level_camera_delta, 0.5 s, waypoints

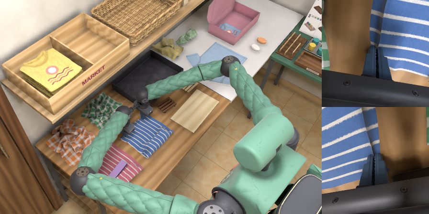R -48 1661 1187, -1 100 0, -75 -1 66, 2. L -148 1661 1058, 0 100 0, 81 1 -59, 2. Base. Camera 2474, 3 80 61, 100 -4 0

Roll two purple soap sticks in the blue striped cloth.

R512471490500497499499 L508471492500505500498
